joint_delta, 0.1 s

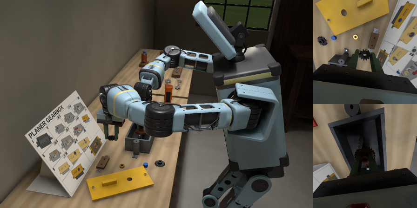R joints 114 8 -110 87 -82 71 -14, 472 2 86, 1 0 -100, -100 1 -1, 21. L joints 111 33 -97 81 94 -86 136, 562 207 147, 0 1 -100, 100 -2 0, 33. Torso joints 475. Base. Camera 231 1200 815, 13 -89 -44, -99 -16 4

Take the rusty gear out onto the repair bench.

R535510515509533524491479 L499500499500500501500467 B500500500
